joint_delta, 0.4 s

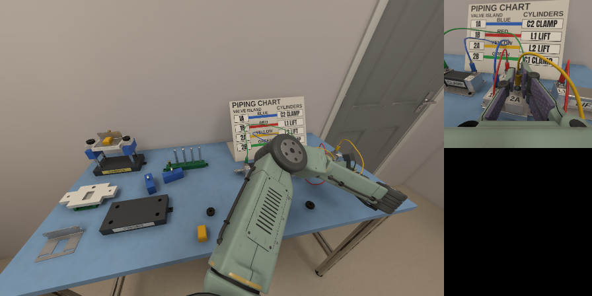R joints 39 109 118 85 -43 -115 60, 612 -530 102, 99 12 -9, 12 -99 0, 11. Torso joints 590. Base. Camera 240 -25 488, 79 -24 -57, -29 -96 0

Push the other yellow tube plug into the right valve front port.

R501491503498503501494489 B500500500
